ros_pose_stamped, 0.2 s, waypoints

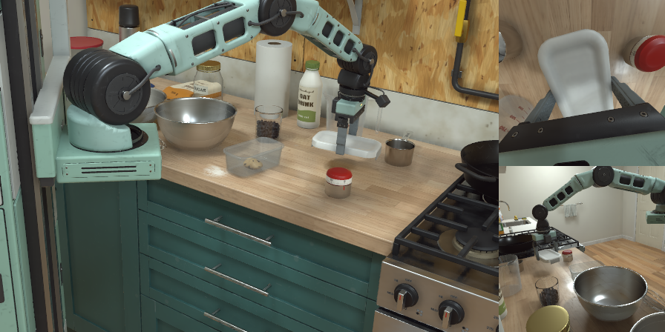R 801 227 82, -2 1 -100, -55 -83 0, 97. Camera 261 -1291 684, 17 90 -39, 98 -17 4
pose: {position: {x: 0.8008, y: 0.2273, z: 0.0820}, orientation: {x: -0.957, y: 0.289, z: 0.011, w: 0.003}}
gripper: {position: 0.0970}

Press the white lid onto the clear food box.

pose: {position: {x: 0.7793, y: 0.2303, z: 0.1070}, orientation: {x: -0.978, y: 0.209, z: -0.001, w: -0.001}}
gripper: {position: 0.0870}
